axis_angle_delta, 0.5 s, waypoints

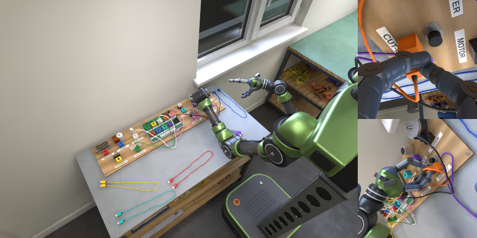R 564 -69 1026, 68 37 -63, -44 -47 -76, 126, tips 0 -75 146, 12 74 146, -12 74 146. L 662 63 863, -9 -39 -92, 88 -46 10, 0, tips 0 7 144, 12 5 141, -12 -16 146. Base. Camera -43 768 1995, 51 -33 -79, -57 -82 -2

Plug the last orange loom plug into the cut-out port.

right position: 0.0 0.0 0.0; thumb: 0.0 0.0 0.0; index: 0.0 0.0 0.0; middle: 0.0 0.0 0.0
left position: 0.0 -0.2 -0.9; rotation: 0.94 -0.05 -0.35 3.9; thumb: 0.0 -3.1 -2.1; index: 0.0 1.5 -1.1; middle: 0.0 3.8 -2.2
base: 0.0 0.0 0.0
